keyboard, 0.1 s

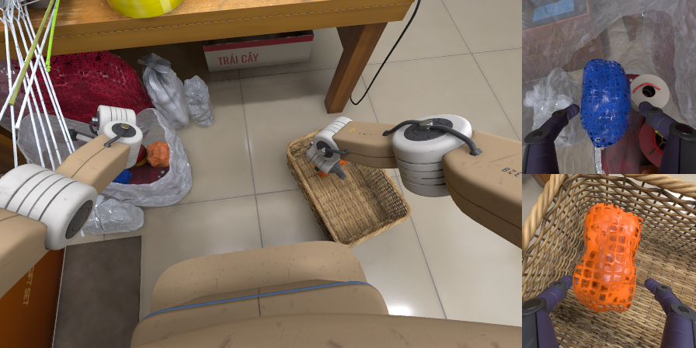R 215 760 327, 27 91 30, 70 3 -72, 100, tips 0 -58 146, 0 58 147. L -446 661 275, -59 81 -10, 0 12 99, 83, tips 0 50 146, 0 -50 147. Camera 845, 0 93 36, 100 0 0

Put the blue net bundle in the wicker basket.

R> x2 L> x14 thumb 0 -6 0 index 0 6 0
